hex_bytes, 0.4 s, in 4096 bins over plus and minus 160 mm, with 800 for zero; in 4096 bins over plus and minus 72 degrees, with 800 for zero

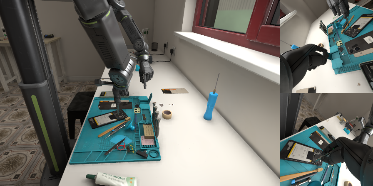R -87 334 573, -3 100 2, -16 -3 99, 3, tips 13 31 105, 20 45 106, 5 47 105, -8 35 52, -18 34 47. L 26 338 781, -6 100 -1, -38 -1 92, 0, tips 28 -65 79, 24 -89 104, 5 -33 54, -8 -32 49, -18 -31 46. Base. Camera 1180, 1 45 89, 100 -2 0

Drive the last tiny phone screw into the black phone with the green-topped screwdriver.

8077F77D080780870FFFF800800800800800800800800800800800800800800800800800800800800800FFF800800800800800800800800800800800800800800800800800800
